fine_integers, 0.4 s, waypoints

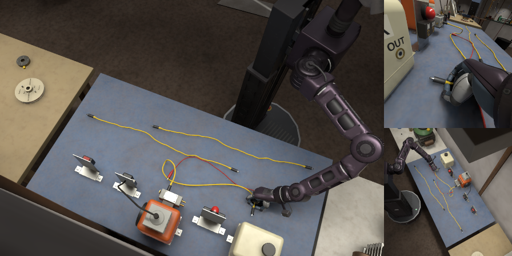R 228 -554 -2, 7 -46 -88, -99 -16 1, 0, tips 15 30 89, 15 49 90, 6 37 56, -8 33 52, -18 33 46. Base. Camera 180 -891 1197, -27 32 -91, 74 68 2
22790,-55389,-245,21155,-17923,5160,38,1460,2987,8944,1543,4901,9009,573,3669,5630,-847,3300,5198,-1802,3341,4562,0,0,0

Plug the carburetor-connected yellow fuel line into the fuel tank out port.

22720,-55155,-238,21978,-17172,5474,0,1558,3640,8713,1653,4274,8798,573,3770,5413,-847,3401,4849,-1806,3460,4411,4,1,0
